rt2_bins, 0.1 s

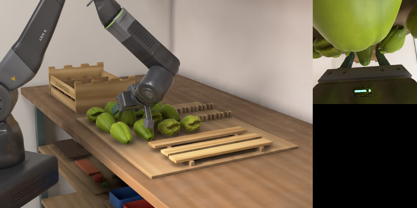R 362 -245 60, 52 67 -53, -79 61 0, 65. Camera -1004 -939 505, 88 38 -27, 40 -92 1

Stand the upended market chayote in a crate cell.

0 128 128 129 112 141 129 104
